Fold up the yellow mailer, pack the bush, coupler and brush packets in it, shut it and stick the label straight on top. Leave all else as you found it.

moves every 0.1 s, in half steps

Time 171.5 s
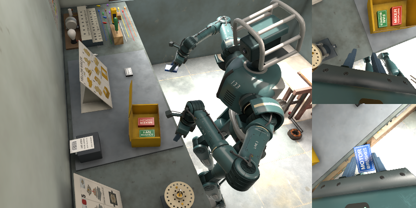C548 R530753552459591509521500598046e605700601 L531735417476597508531500595044e574682343

R445504377500490500500
R444504374500488500500e332454452
R446504375498484499500e348458433
R444502374500484500500
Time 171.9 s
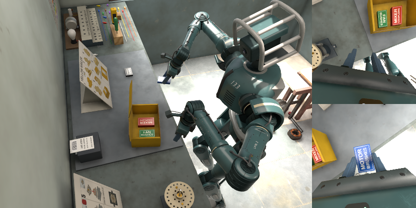C548 R518754526458591506512499599046e569691591 L531735417476597508531500595044e574682343

R444502374499484502500
R446502375497484501500
R446502375498484499500e409488398
R444502374500486500500e418490391
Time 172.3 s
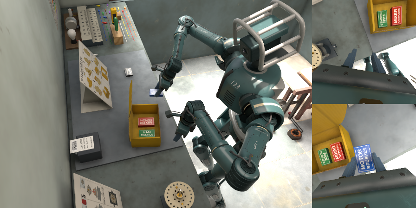C548 R506755500458591501501500600046e545687571 L531735417476597508531500595044e574682343

R443504376499488502500e432500391
R446512380499490502500e443510390
R459544399e456528400
R474576424e469548419
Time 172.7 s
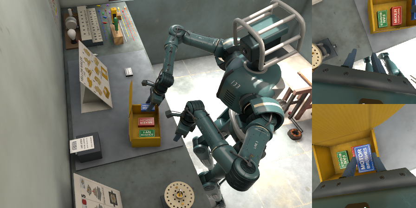C548 R495759476458591499495499600046e532689547 L531735416476597508531500595044e574682343

R486584458e484548450
R493572486
R497552501
R499534502
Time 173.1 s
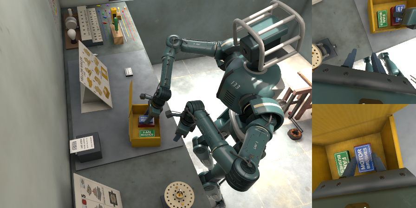C548 R493774470458591498495500600046e530698540 L531735417476597508531500595044e574682343

R499518502
hold
hold
R499506502501500498518
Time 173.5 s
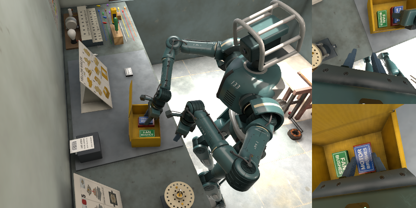C548 R493776470457590498495500600046e530699540 L531735417476597508531500595044e574682343

hold
hold
hold
hold
hold
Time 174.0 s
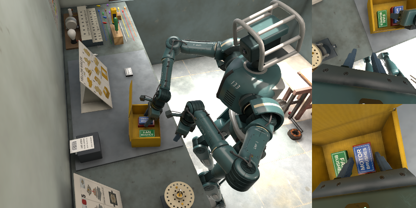C548 R493777470458591498495500600064e530700540 L531735416476597508531500595044e574682343

R500476500 L473494501500518500500
R502452501 L446486501502536501500
R499428502 L420478502502554501500
R500416504500500500480e506450516 L404474502502566501500
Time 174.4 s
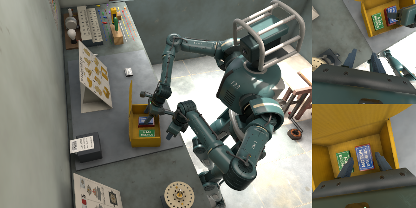C548 R493768470458591498495500600064e530695541 L521732417478597514552499585044e571683345

R500412518500494500500e511444527 L398472501502570501500
R502418534501484498500 L396472500503570504500
R502426552504456495500 L395472502503572504500e441498550
R503436563507430494500 L395472504501572503500
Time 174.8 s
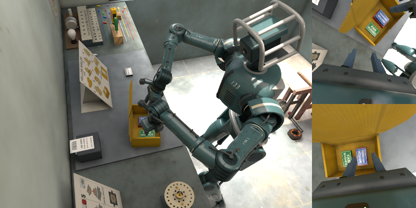C548 R493752475459591494486500599044e535685552 L502727417487596525584497554044e560683353

R504444566505420494500 L401476504501566503500
R503450563505424494500 L409482506501562503500
R496450560507424494500 L426494507501544503500
R485446559507420494500 L444508511499520502500
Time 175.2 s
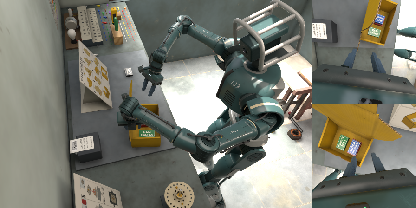C548 R494739490473593476430498571044e544684569 L480722419500595530600497507044e546684370

R469444552507416494500 L466514511
R448446535507412494500 L484508506
R432452519507418494500e460490439 L496502500499500502500
R422460506507430494500e453488416
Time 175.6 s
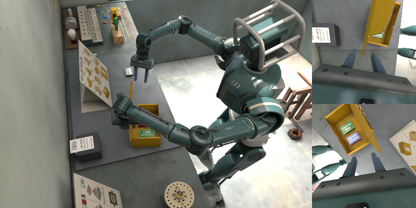C548 R484727499495595470402501519044e542683565 L475724421501596529600498505044e543684376

R428474497504448497500e452490409 L500500500
R448498489503474499500
R468512487
R486510493
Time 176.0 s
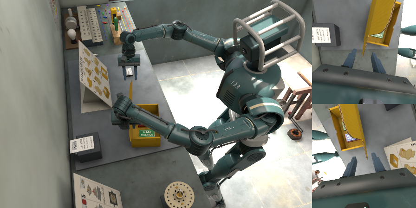C548 R473725497504596471400503495044e534683550 L475724421500596529600498505044e543684376

hold
hold
hold
R498500499
hold
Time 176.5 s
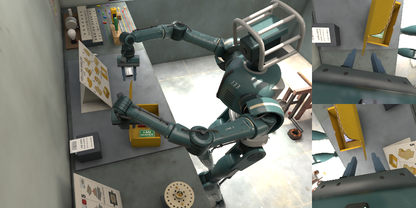C548 R472725497503596471400502495044e534683550 L475724421500596529600498505044e543684376

hold
hold
R502522492499498502490 L504522511501500503490e502506492
R501544483498498504478 L508544521501498503478e507512486
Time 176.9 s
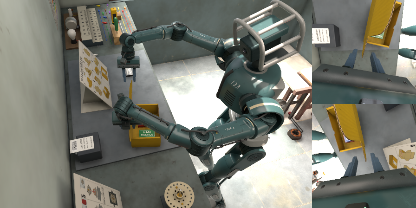C548 R472728496503596471400501494034e534684550 L476727422499596529600499505036e544685375

R500556480499498502500 L507556523
R501550485 L503550517
R500532491 L500532509
hold
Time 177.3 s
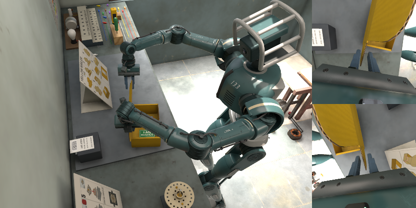C548 R472737493502596471400501494022e533688550 L476735425499596530600499506022e544689374

hold
R502500501500500500478 L500498500500500500478
hold
R500500500
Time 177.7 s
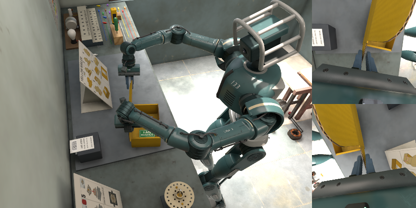C548 R472737493502596471400501494007e533688550 L476735425499596530600499506008e544689374

L500500500
hold
hold
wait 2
R504500500499518502500 L505500503500482500500
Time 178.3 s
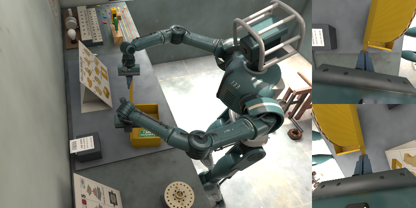C548 R472737493503596471400501494002e533688550 L476735425499596530600499506002e544689374

R512500499499540502500 L512500503499460502500
R519500498498560504500e518484542 L519500507499440502500
R523500493498574504500e523478541 L524500509501428503500
R527500490497584505500e522478537 L528502515502418505500
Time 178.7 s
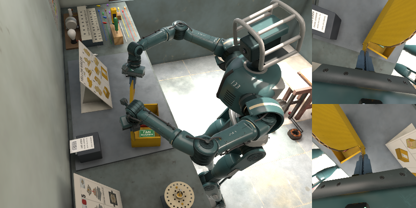C548 R476737493489595472406499533002e537686558 L480735426485595526590501544002e548687366

R530502488495586506500e519476526 L529502518503414508500
R530504483493586510500e514470513 L529504523505414509500
R529506480492586512500 L528504526506416511500
R528508478489586515500 L527506528509416513500e494474517
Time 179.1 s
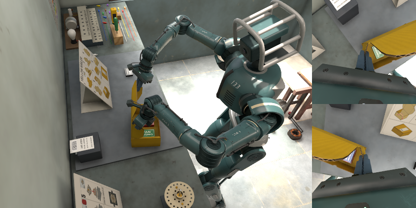C548 R482738490467593483445495583002e541680562 L486736429464593513545505589002e552682363

R527508475486582516500 L524508529512416517500e487476527
R524510476483576517500 L522508528512424517500
R524512478483564518500 L519510526513436519500
R526520486486538529500 L525518518509462528500
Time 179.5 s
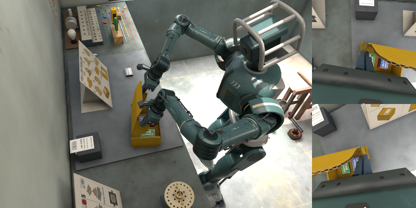C548 R487739486449586498499501600002e538678556 L490738434448586495490499599002e549678369

R534530494494512541500 L532528511502488538500
R538538498497500549500 L539536507498500546500
R536544499497498549500 L539542507498502547500e486534511
R529542498498498543500 L532540508496502542500
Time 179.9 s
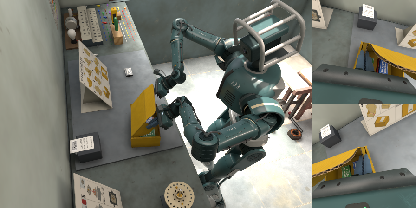C548 R494745486422563499504506600002e537684556 L497744435422562491484494599002e547684369

R521534497498498532500e483536474 L523532508497504530500
R513522495501498516500e489522481 L514520509499504515500
Re494508493
L504504506
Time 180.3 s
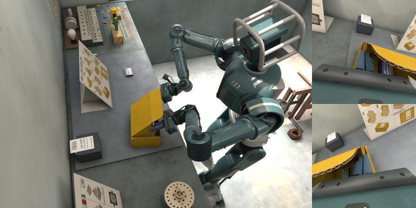C548 R497749486412548498503508600002e535690553 L500748435413548490485492599002e544689372

hold
L502504505500504496524
hold
hold
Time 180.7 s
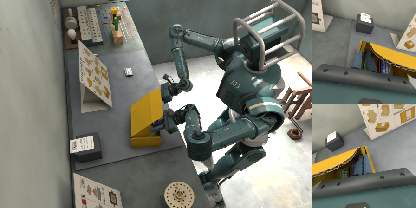C548 R497749486413548498502508600002e535690553 L500748436413549492486493599017e544689372

hold
L504498497
L527484490
L548472474
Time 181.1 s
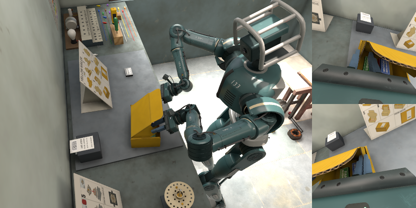C548 R497749485413549498502508600002e534690553 L502747435414550492487493599026e545688371

L537472431500502500500e554478426
L511478397497508496540e595470388
L481468405486528487540e622454385
L461450437476550480540e627440409
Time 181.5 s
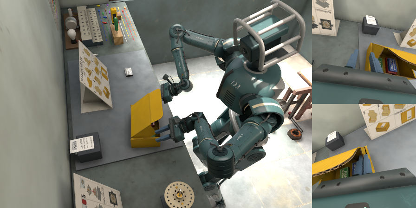C548 R497749485413549498502508600002e535690553 L507742420415552495491495600034e563682351

L454438465474558479540
L460434490478554481540
L466436506480550482532
L468436512481548484500
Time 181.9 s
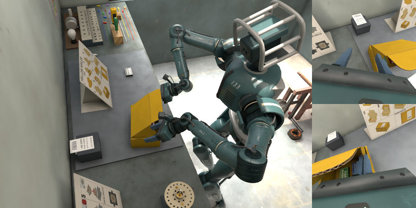C548 R497749485413549498502508600002e535690553 L497728414428566519535512593074e578669345

L476438522479548484500e499450526
L489440541477552483500e477478525
L500442557476554480500e458502524
L503452574472562476500e433504544
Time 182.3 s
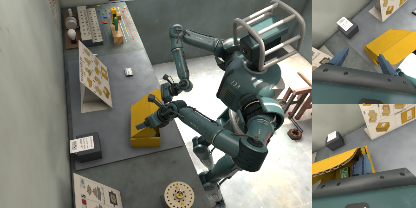C548 R497749485413549498502508600002e534690553 L494716420443577529564519575088e575663350

L503466601466574473500e409488581
L505482626465582470500e397480617
L506496633465580470500e399488640
L506506633474560479500e417496640
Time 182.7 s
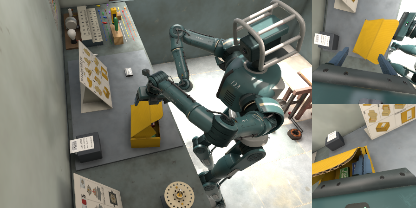C548 R497749485413549498502507600002e534690553 L496709443478593530595514526088e554660373

L504514632489528490500e443500621
L503522612e466502592
L498532581e477508562
L495528544
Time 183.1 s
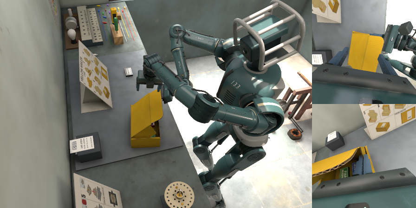C548 R497749485413549498501507600002e534690553 L497714470491596525599508506088e545661394

L496516518
hold
hold
hold
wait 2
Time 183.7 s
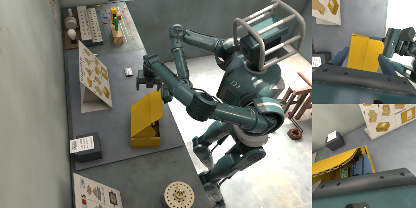C548 R497749485413549498502507600002e534690553 L497716472490596526599509506088e545662396

L509530495
L515558492498502499500
L514560493
R499506502500500496524 L507542499500500500500e497508496
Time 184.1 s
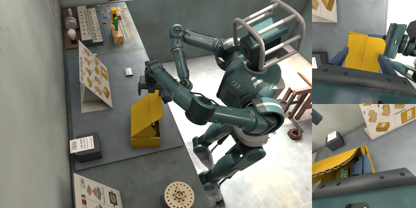C548 R497749485413549498502508600002e534690553 L499723471490596525599509505088e544665393

L503524499
hold
hold
hold
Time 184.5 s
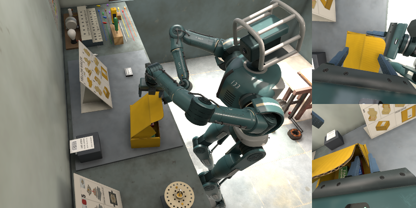C548 R497751485413550498501507600026e534690553 L499726471491596526599508506088e544665393

hold
R503494499 L500510500
R526480501
R548470507e506482507
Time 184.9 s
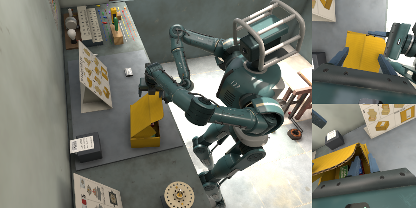C548 R500748485413549498501508600026e534690553 L499727471491596525600507506088e544665393

R541476530e516482532
R519502553501500498500
R505510542e524526553
Re516554541
